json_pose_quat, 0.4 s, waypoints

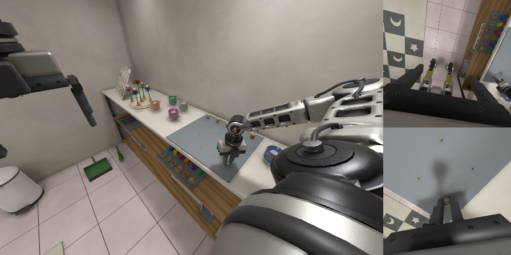R 263 -461 34, 0 0 -100, -62 -79 0, 17. L 403 -14 370, 0 0 -100, 0 -100 0, 110. Base. Head -45 35. Camera 102 -62 506, 58 -58 -57, -71 -71 0
{"right": {"position": [0.263, -0.461, 0.034], "rotation": [0.000, -0.945, 0.328, -0.001], "gripper": 0.017}, "left": {"position": [0.403, -0.014, 0.370], "rotation": [0.000, 1.000, 0.001, 0.000], "gripper": 0.110}, "base": [0.000, 0.000, 0.000], "head": [-0.785, 0.609]}

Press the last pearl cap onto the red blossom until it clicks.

{"right": {"position": [0.265, -0.462, 0.056], "gripper": 0.000}, "head": [-0.782, 0.610]}
